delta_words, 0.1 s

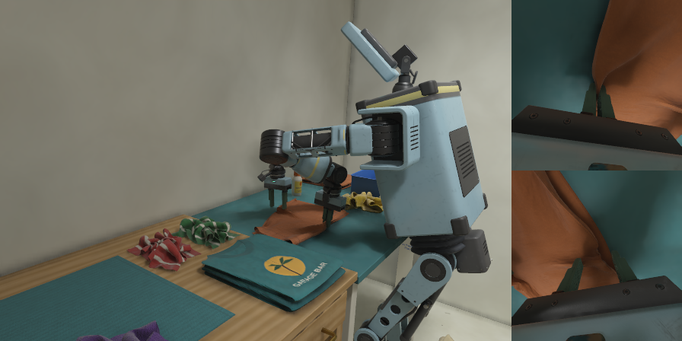R 104 536 1590, 5 100 -4, -77 7 63, 53. L 285 561 1447, -8 99 6, -78 -10 61, 5. Base. Camera 1381, 0 24 97, 100 -2 0

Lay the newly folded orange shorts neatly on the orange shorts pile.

R right 1 down 1 near 2 tipright 1 L right 3 near 3 tipaway 0 close 1 B500500500
